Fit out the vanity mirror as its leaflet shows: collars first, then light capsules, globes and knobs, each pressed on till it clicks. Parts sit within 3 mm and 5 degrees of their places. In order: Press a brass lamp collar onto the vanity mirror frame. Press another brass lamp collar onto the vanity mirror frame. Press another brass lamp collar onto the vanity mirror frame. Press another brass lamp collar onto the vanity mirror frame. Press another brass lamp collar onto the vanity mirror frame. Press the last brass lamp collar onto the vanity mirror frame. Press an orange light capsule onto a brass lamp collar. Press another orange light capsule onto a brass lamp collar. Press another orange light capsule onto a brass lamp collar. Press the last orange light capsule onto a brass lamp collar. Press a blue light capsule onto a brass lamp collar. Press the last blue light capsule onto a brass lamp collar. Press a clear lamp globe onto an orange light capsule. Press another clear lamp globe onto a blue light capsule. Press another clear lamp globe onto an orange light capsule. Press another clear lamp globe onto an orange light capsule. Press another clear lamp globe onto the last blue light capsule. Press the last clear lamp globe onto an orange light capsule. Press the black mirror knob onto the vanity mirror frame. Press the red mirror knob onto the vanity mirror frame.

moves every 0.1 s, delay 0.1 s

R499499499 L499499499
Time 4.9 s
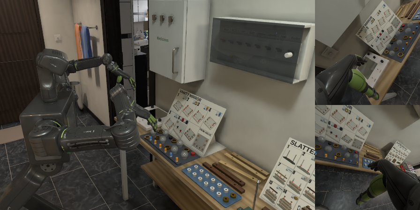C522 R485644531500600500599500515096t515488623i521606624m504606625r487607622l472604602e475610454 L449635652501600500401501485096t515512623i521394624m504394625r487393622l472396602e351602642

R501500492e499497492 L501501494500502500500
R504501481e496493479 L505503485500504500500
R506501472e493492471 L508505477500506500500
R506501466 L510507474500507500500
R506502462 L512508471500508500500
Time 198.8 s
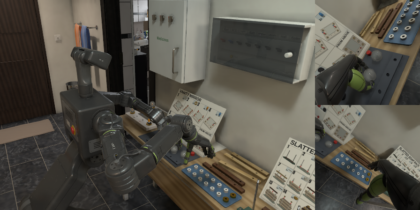C522 R545652481500600500583500555096t515488623i521606624m504606625r487607622l472604602e476621412 L527695571500600500400500494022t515480624i515428625m507456565r490459558l479460553e452643629

L499473500m500499498r499499499
L498466504e503479504
L497462510r500499499l500499499
L495467520
L492476534
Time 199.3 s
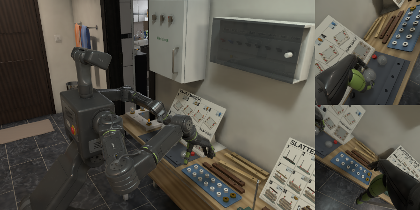C522 R545652481500600500583500555096t515488623i521606624m504606625r487607622l472604602e477621412 L526679573500600500400500494023t515480624i515428625m507455563r490458557l478459551e451633633

L489487545r499498499
L488495551
L488498552e467496526
L488499551
L488499551
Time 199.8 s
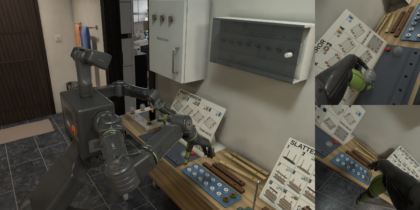C522 R545652482500600500583500556096t515488623i521606624m504606625r487607622l472604602e476621412 L521674599500600500400500494023t515480624i515428625m507455563r489457556l478458551e434631647

L487499551
L487499551
L488499551
L488500552e474497510
L488499552e474495509
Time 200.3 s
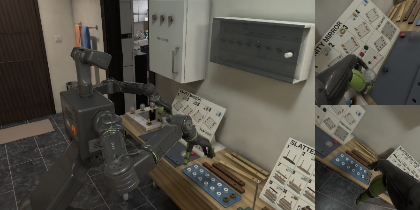C522 R545652482500600500583500555096t515488623i521606624m504606625r487607622l472604602e476621412 L514674626500600500400500494023t515480624i515428625m507455563r489457556l478458551e418631654

L488499552
L488500551
L488501549
L489502545t500488498
L492505534501500500500
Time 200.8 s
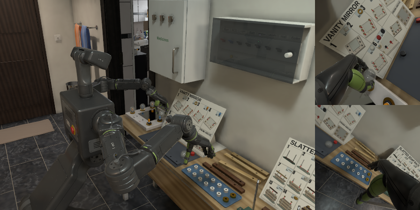C522 R545652481500600500583500555096t515488623i521606624m504606625r487607622l472604602e476621412 L508675653500600499400500494023t515480624i515428625m507455563r489457556l478458551e408631657

L494508522
L497507511
hold
hold
hold
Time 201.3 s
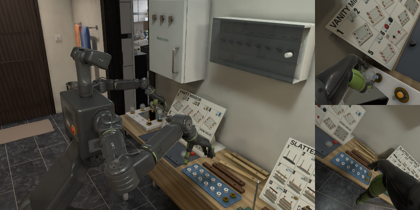C522 R545652482500600500583500555096t515488623i521606624m504606625r487607622l472604602e476621412 L506678662500600500400500494023t515480624i515428625m507455563r489457556l478458551e407632657

hold
hold
L499507500
L499514500
L498515500
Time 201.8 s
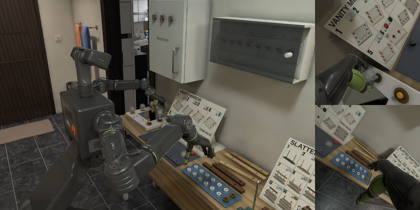C522 R545652481500600500583500555096t515488623i521606624m504606625r487607622l472604602e476621412 L506681662500600500400500494023t515480624i515428625m507455563r489457556l478458551e407633657

L499511500
L499509500
L499506500e500499500
L499504500
L499503500
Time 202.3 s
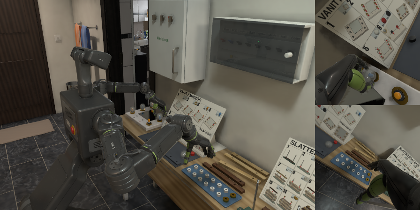C522 R545652482500600500583500555096t515488623i521606624m504606625r487607622l472604602e476621412 L506685662500600500400500494023t515480624i515428625m507455563r489457556l478458551e407634657

L499505500
L499505500
L499504500
L499503500
hold
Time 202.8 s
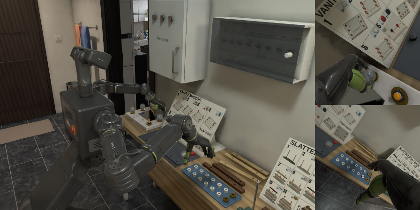C522 R545652481500600500583500555096t515488623i521606624m504606625r487607622l472604602e476621412 L506688662500600501400500494023t515480624i515428625m507455563r489457556l478458551e407635656

hold
L499499500
L498496500
L499496500
hold
hold
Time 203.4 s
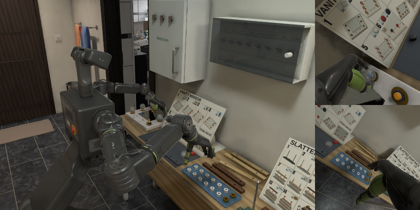C522 R545652482500600500583500555096t515488623i521606624m504606625r487607622l472604602e476621412 L506687662500600500400500494023t515480624i515428625m507455563r489457556l478458551e407635656

L499498500t500491499i502510499
L499500500t500497500i501503500
Lt500501500i500499500
Lt500503500i499497500
Lt500505500i499495500
Li500495500m500501505r500502504l500502504
L499500500m500502507r500501503l500501503
Lm500501508r500502507l501502506
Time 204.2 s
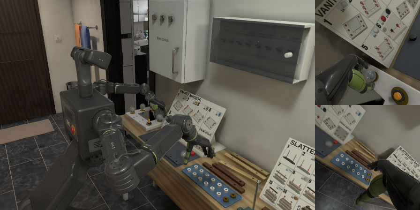C522 R545652482500600500583500555096t515488623i521606624m504606625r487607622l472604602e476621412 L506687662500600500400500494031t515485625i515421626m507457567r490458559l478460554e407635656

L499500499m500500506r500501504l501500503
Lr500500504l500500503
L499500500m499500502r500500502l500500502
Lr500500502
Lm500500501r500500502
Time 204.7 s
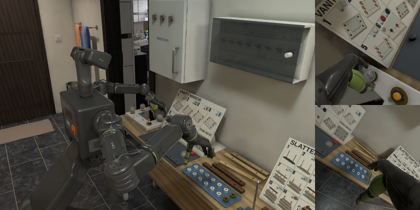C522 R545652482500600500583500555096t515488623i521606624m504606625r487607622l472604602e476621412 L506688662500600500400500494032t515486625i515421626m506457574r490459565l478460558e407635656

Lt500499500l501500501
L499495500r500501501
L499487500
L499477499t500501500i500499500
L498470496
L496473488
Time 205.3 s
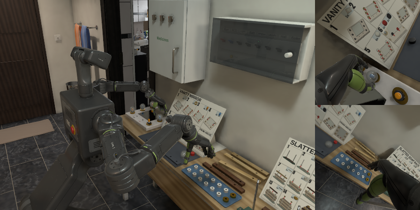C522 R545652482500600500583500555096t515488623i521606624m504606625r487607622l472604602e476621412 L506680661500600500400500494032t515486625i515420625m506457574r490460566l479460559e406632657

L495484476t500501500
L499495464
L506499455e510496499
L513499449
L517499448
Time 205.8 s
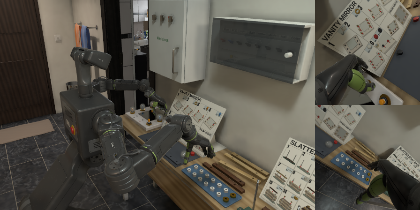C522 R544652482500600500583500555096t515488623i521606624m504606625r487607622l472604602e476622412 L508676641500600501400500494033t515486625i515420625m506457574r490460566l479460559e410630657

L518499449
L518500449
L518500449
L518500450
L518499449e537500481
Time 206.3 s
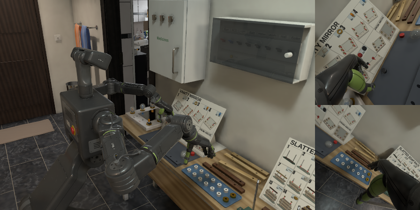C522 R545652481500600500583500555096t515488623i521606624m504606625r487607622l472604602e477622412 L519676613500600501400500494033t515486625i515420625m506457574r490460566l479460559e428632650

L518499450e536499479
L518499451e536499476
L518500450e537499472
L518498450
L518498450
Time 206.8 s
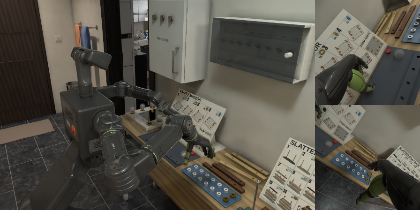C522 R545652481500600500583500555096t515488623i521606624m504606625r487607622l472604602e476621412 L529676585500600500400500494033t515486625i515420625m506457574r490460566l479460559e448632636

L517500450
L517504450
L516510455e525504462
L513519464e518508467
L508522476e510511477
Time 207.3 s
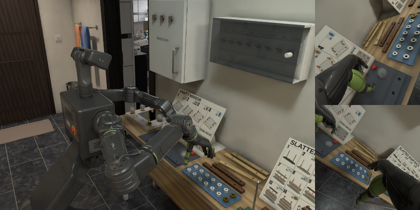C522 R545652481500600500583500555096t515488623i521606624m504606625r487607622l472604602e477621412 L539681560499600501400499494033t515486625i515420625m506457574r490460566l479460559e462634616

L503520488
L500513497
L499505500
hold
hold
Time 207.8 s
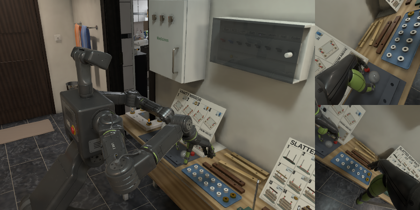C522 R545652481500600500583500555096t515488623i521606624m504606625r487607622l472604602e477621412 L540687557500600500400500494033t515486625i515420625m506457574r490460566l479460559e463637613

hold
hold
hold
L498498501
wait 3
L500507501
L500516502
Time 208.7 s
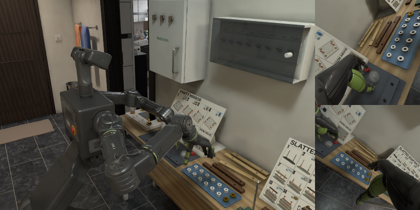C522 R545652481500600500583500555096t515488623i521606624m504606625r487607622l472604602e476621412 L540687557500600500400500494033t515486625i515420625m506457574r490460566l479460559e463638613

L499518501
L499514501
L499510500
L499506500
hold
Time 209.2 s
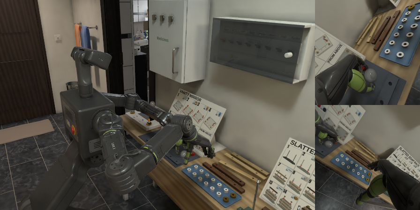C522 R545652481500600500583500555096t515488623i521606624m504606625r487607622l472604602e476621412 L540695558500600500400500494033t515486625i515420625m506457574r490460566l479460559e462642612

hold
Lt500495500i500505500
hold
Lt500495500i500505500
Lt500495500i500506500
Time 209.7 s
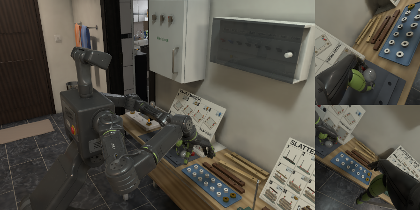C522 R545652481500600500583500555096t515488623i521606624m504606625r487607622l472604602e476621412 L540696558500600500400500494026t515482625i515425626m506457574r490460566l479460559e462642612

Li500506500
Lt500497499i501504499
Lt500493498i501507498m500500498r500500498l500500499
Lt501488498i502511498m500500497r500500497l500500497
Lm500500497
Lt501488498i501511498m500500497r500500497l501499498
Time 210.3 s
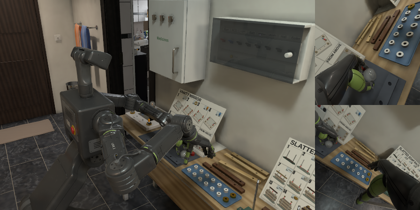C522 R545652481500600500583500555096t515488623i521606624m504606625r487607622l472604602e476621412 L540696558500600500400500494024t515481624i515427625m507457572r490460564l478460557e462642612

Lm500500497r500500497l501499498
Lm500500497l501499498
Lm500500497r500499497l500500498
L499498500
L499493500m500500497r500499497l500500498
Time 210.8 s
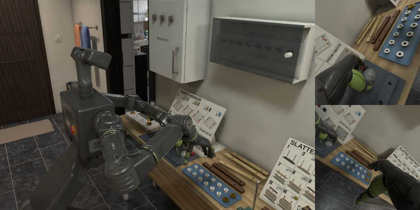C522 R545652481500600500583500555096t515488623i521606624m504606625r487607622l472604602e476621412 L540696558500600500400500494023t515480624i515427625m507457567r490459560l479459554e462642612

L499485501
L498475502e502485504
L497466505m500499498r500499498l500499498e501481507
L492461513e497480514
L486462523e491480523
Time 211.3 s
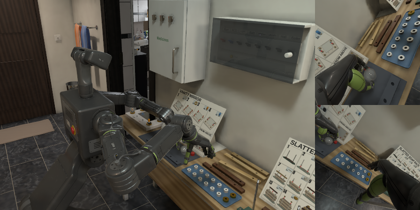C522 R545652481500600500583500555096t515488623i521606624m504606625r487607622l472604602e477621412 L539684559500600500400500494024t515480624i515427625m507456564r490458556l478459551e462635617

L479474536e482487533
L474486545e474493539
L472494548
L471498549
L471500548
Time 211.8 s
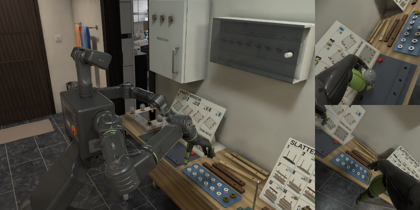C522 R545652482500600500583500556096t515488623i521606624m504606625r487607622l472604602e476621412 L527674580501600500400501494024t515480624i515427625m507456563r490458556l478458551e447632637

L472500548
L472499548e458497529
L472499548e455496527
L472499549e454498523
L472500548e454498519
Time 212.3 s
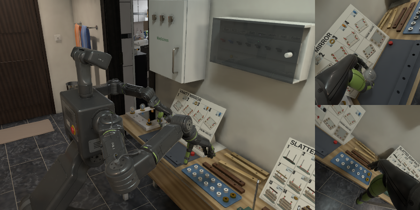C522 R545652482500600500583500555096t515488623i521606624m504606625r487607622l472604602e476621412 L512674607501600500400501494024t515480624i515427625m507456563r490458556l478458551e423631652

L472499548e453496516
L472499548t502489498m500499499r500499500e455495512
L472499549
L472500548
L474502546
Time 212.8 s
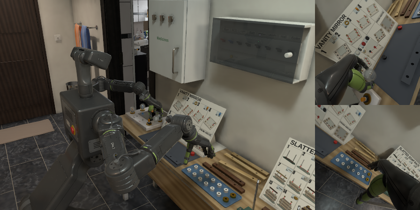C522 R545652481500600500583500555096t515488623i521606624m504606625r487607622l472604602e476621412 L497674633500600501400500494024t516480624i515427625m507455562r490457556l478458551e398629658

L477504541
L483507528
L490508516
L496505507
hold
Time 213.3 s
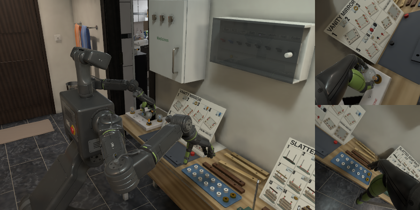C522 R544652482500600500583500555096t515488623i521606624m504606625r487607622l472604602e476621412 L488677649500600500400500495024t516480624i515427625m507455562r490457556l478458551e388630658

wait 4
L500500500
hold
L500500500
hold
hold
L499506501
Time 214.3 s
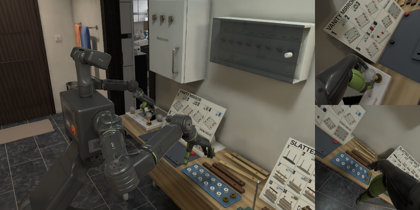C522 R545652482500600500583500555096t515488623i521606624m504606625r487607622l472604602e476621412 L488678649500600501400500494024t516480624i515427625m507455562r490457556l478458551e388630658

L499513502
L499515501
L499512500
L499509500
L499506500
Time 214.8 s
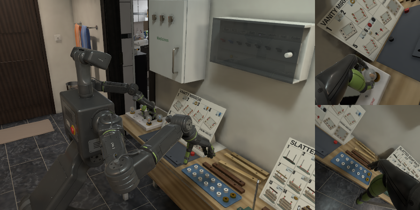C522 R545652482500600500583500555096t515488623i521606624m504606625r487607622l472604602e476621412 L488685649500600501400500494024t516480624i515427625m507455562r490457556l478458551e388632658

L499505500
L499504501
L500504501
L500505500
L500504500
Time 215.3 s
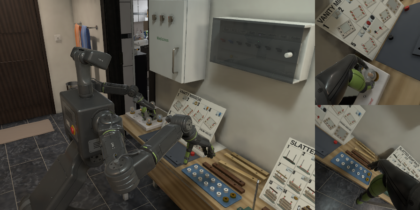C522 R545652481500600500583500555096t515488623i521606624m504606625r487607622l472604602e476621412 L488687649500600501400500494024t516480624i515427625m507455562r490457556l478458551e388633658

L499503500
L499503500499500500500
L499502500
L499499500
L499496500
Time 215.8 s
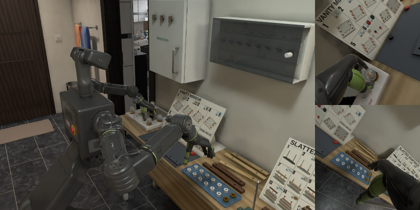C522 R545652481500600500583500555096t515488623i521606624m504606625r487607622l472604602e476621412 L488687649500600500400500494024t515480624i515427625m507455562r490457556l478458551e388633658

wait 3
L499499499t500492499i501509499
L500500499t500497500i500503500
L499500500t500501500i500499500
L499500500t500503500i500497500
Lt500504500i500496500
hold
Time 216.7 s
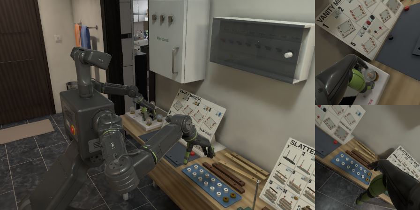C522 R545652481500600500583500555096t515488623i521606624m504606625r487607622l472604602e476621412 L488687649500600500400500494028t515483624i514424625m507455562r490457556l478458551e388633658

Lm500501503r500501502l500501501
Lm500501506r500503503l501502505
L500495500i500499500r500502506l500501504
L500488500i501499500m500500506r500501504l501502504e500492501
L501480498t500494500i501506500m500501507r500500507l501501505
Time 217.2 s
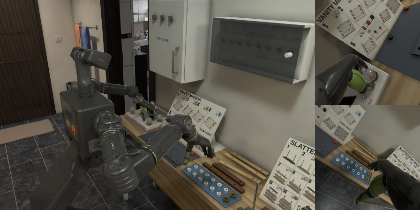C522 R545652482500600500583500555096t515488623i521606624m504606625r487607622l472604602e476621412 L488686649500600500400500494031t515485624i514422625m507456568r490460561l478460555e388632658

L504474495500501500500t500495500i500505500
L513476486500502500500t500495500i500505500
L524484473500502500500t500496500i500504500
L532493464500502500500t500496500
L535497461500502500500t500498500i500503500
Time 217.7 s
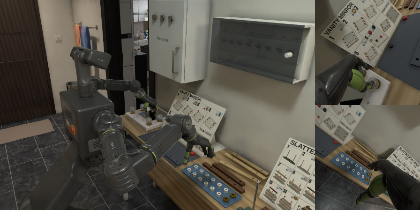C522 R544652481500600500583500555096t515488623i521606624m504606625r487607622l472604602e476621412 L495676640500600500400500497021t515479624i515429626m507457574r490460566l479461559e399630658

L535499460500502500500t500494499i500508499m500500498r500500498l500500499e545501493
L534500460500502500500t500498499i500503499m500499500r500500499l500499500e545501490
L533504461500502500500t500499500i500498500r499500500l500500501e544503487
L533510463500502499500t500502501r500500501l500500501
L527520469500502499500
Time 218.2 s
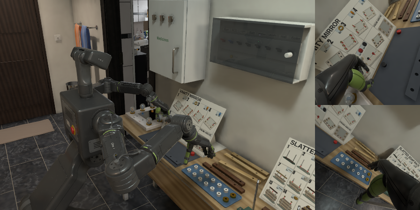C522 R545652481500600500583500555096t515488623i521606624m504606625r487607622l472604602e476621412 L515677619499600500400499501016t515475624i515432625m507456574r490460566l479461560e424632652

L518530478500502500500
L510531487
L503523495
L500514499500500499500
L499505500
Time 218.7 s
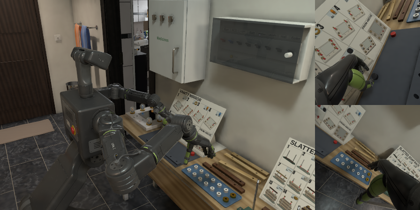C522 R545652482500600500583500555096t515488623i521606624m504606625r487607622l472604602e476621412 L522691610499600500400499503018t515477625i515430625m507456574r490460566l479461560e430640647

hold
hold
L499499501
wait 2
L498499502
hold
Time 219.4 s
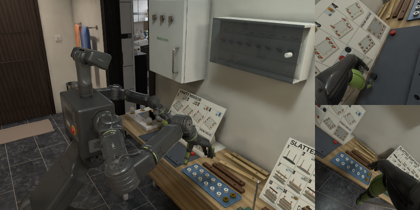C522 R545652481500600500583500555096t515488623i521606624m504606625r487607622l472604602e476621412 L522692610500600500400500503018t515477625i515430625m507456574r490460566l479461560e430640647

hold
hold
L500506500
L501513500
L500514500
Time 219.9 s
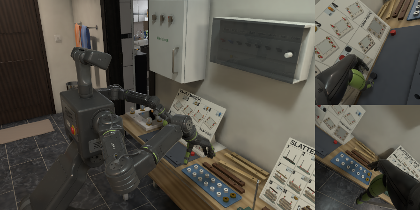C522 R545652481500600500583500555096t515488623i521606624m504606625r487607622l472604602e476621412 L522694611500600500400500503018t515477625i515430625m507456574r490460566l479461560e430641647

L499511500
L499508500
L499505500e500499500
L499502500
hold
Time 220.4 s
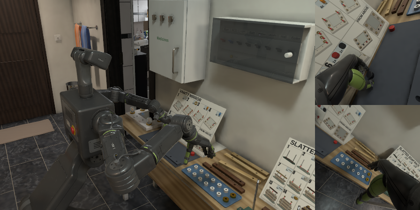C522 R545652481500600500583500555096t515488623i521606624m504606625r487607622l472604602e476621412 L523699610500600500400500503018t515477625i515430625m507456574r490460566l479461560e430643646

hold
Lt500493500i500505500
hold
Lt500493500i500505500
Lt500495500i500505500
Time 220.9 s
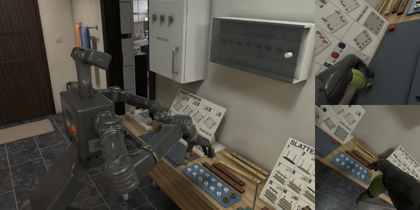C522 R545652481500600500583500555096t515488623i521606624m504606625r487607622l472604602e476621412 L523699610500600500400500503010t515470625i515434626m507456574r490460566l479461560e430643646

Lt500497499i500503499
L499499501t501493498i501507498m500501498r500500498l500500498
Lt501488496i502511496m500500497r500500497
Lm500500497l501500497
Lt501488496i502511497m500500497r500500497
Lm500500497r500500497l501499497
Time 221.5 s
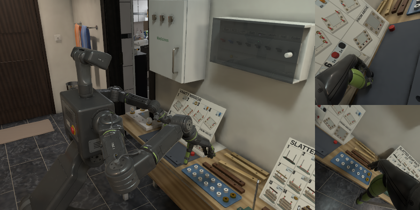C522 R545652481500600500583500555096t515488623i521606624m504606625r487607622l472604602e476621412 L523699611500600500400500503008t515469624i516436625m507456571r490460563l479461557e430643646

Lm500500497r500500497
Lt501489497i501511497m500500497r500500497l500500498
Lm500500497r500500497l500500498
hold
Lm500500497r499499498l500499498
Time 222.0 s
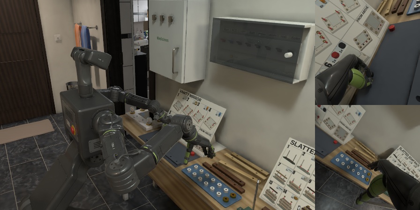C522 R545652481500600500583500555096t515488623i521606624m504606625r487607622l472604602e476621412 L523699611500600500400500503008t515469624i516435625m507456566r491460558l479460553e430643646

L499499500
L499499499
Lm500499498r500499499l500499499
hold
hold
L499493500r500498499
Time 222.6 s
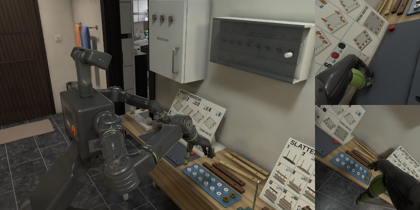C522 R545652481500600500583500555096t515488623i521606624m504606625r487607622l472604602e476621412 L523699610500600500400500503008t515469624i516435625m507455562r490459557l478458551e430643646

L499486501
L498476502
L496468504
L492461509
L487458515
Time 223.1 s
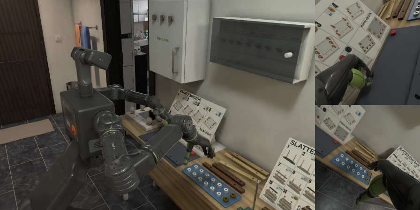C522 R545652481500600500583500555096t515488623i521606624m504606625r487607622l472604602e476621412 L522688611500600500400500503008t515469624i516436625m507455562r490457556l478458551e429637649

L479466524
L472477533e467485516
L467489538
L466496541
L466500541
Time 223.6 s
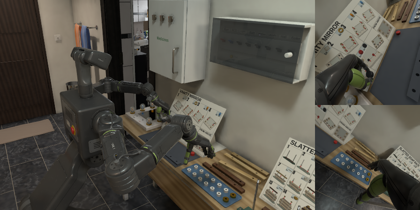C522 R545652482500600500583500555096t515488623i521606624m504606625r487607622l472604602e476621412 L508675627500600500400500503008t515469624i516436625m507455562r490457556l478458551e410631656

L465500541
L465499541
L465499542e461494502
L465500542e463494500
L466499542e464496498
